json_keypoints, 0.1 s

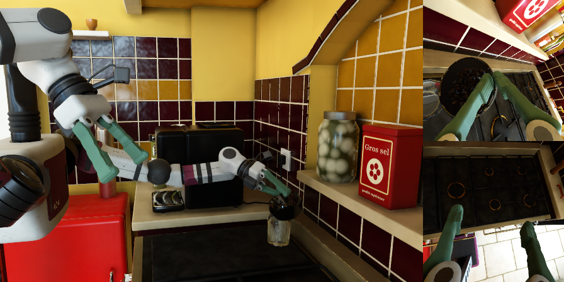R 295 -298 1297, 57 -22 -79, -36 -93 0, 100. L 726 32 1107, 66 -65 -39, -10 -59 80, 1. Camera 334 -797 1409, 20 97 -16, 98 -20 0
{"right": {"points": [226.5, -271.1, 1391.6, 317.1, -241.8, 1297.0, 273.4, -353.5, 1296.7]}, "left": {"points": [647.6, 109.0, 1154.0, 725.3, 25.3, 1115.8, 727.5, 37.8, 1098.7]}}

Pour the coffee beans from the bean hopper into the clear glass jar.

{"right": {"points": [226.3, -271.0, 1391.5, 316.9, -241.7, 1297.0, 273.2, -353.5, 1296.7]}, "left": {"points": [647.1, 121.5, 1146.2, 728.5, 36.7, 1119.8, 730.0, 46.0, 1102.0]}}
